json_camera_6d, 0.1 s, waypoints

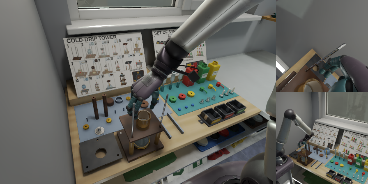R 20 65 522, -8 76 65, -81 33 -48, 62, tips 15 8 125, 23 85 125, 6 85 126, -9 40 65, -21 39 60. Base. Camera 1383, 6 -78 -63
{"arm": {"position": [0.020, 0.065, 0.522], "rotation": [0.577, 0.566, -0.590, -0.813, 0.325, -0.483], "gripper": 0.062, "thumb": [0.015, 0.008, 0.125], "index": [0.023, 0.085, 0.125], "middle": [0.006, 0.085, 0.126], "ring": [-0.009, 0.040, 0.065], "little": [-0.021, 0.039, 0.060]}, "base": [0.000, 0.000, 0.000]}

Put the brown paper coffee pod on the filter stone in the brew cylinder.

{"arm": {"position": [0.021, 0.025, 0.493], "rotation": [0.584, 0.559, -0.589, -0.808, 0.329, -0.489], "gripper": 0.063, "thumb": [0.015, 0.007, 0.125], "index": [0.023, 0.086, 0.125], "middle": [0.006, 0.086, 0.126], "ring": [-0.009, 0.040, 0.065], "little": [-0.022, 0.039, 0.059]}, "base": [-0.001, 0.000, 0.000]}
